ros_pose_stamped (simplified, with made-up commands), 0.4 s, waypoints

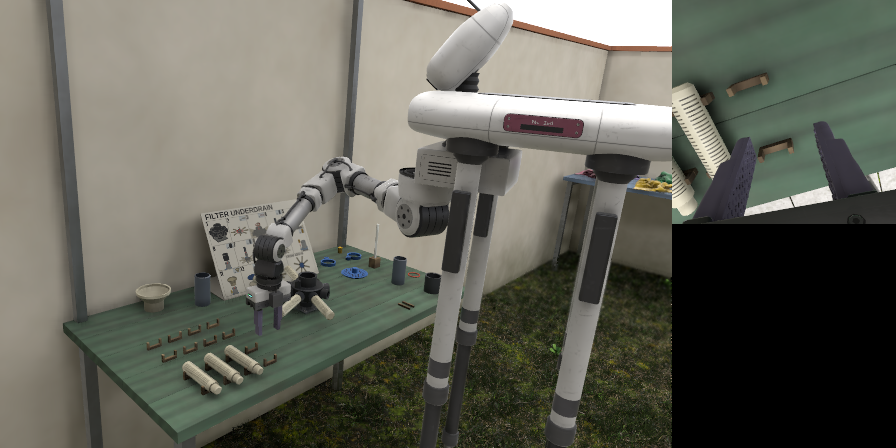R 581 154 84, 0 -1 -100, -39 -92 1, 47. Base. Camera -104 1204 744, 42 -87 -28, -89 -45 6
pose: {position: {x: 0.5810, y: 0.1543, z: 0.0837}, orientation: {x: 0.980, y: -0.199, z: -0.001, w: 0.004}}
gripper: {position: 0.0468}
base: {forward: 0.0000, left: 0.0000, turn_left: 0.000}

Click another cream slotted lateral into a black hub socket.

pose: {position: {x: 0.5898, y: 0.2401, z: 0.0693}, orientation: {x: 0.989, y: -0.148, z: 0.000, w: 0.000}}
base: {forward: 0.0002, left: -0.0001, turn_left: 0.000}
